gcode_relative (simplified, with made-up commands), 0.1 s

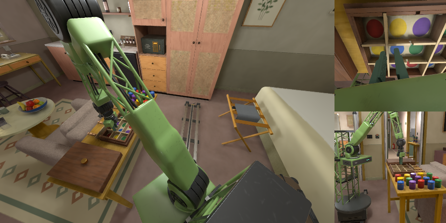R 659 163 59, 0 0 -100, 80 -60 0, 20. Base. Camera 6 147 754, 58 -42 -70, -59 -81 0

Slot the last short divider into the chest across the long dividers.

G91 G1 X6.3 Y1.1 Z1.3 A-0.1 B0.1 C4.0 S20.0
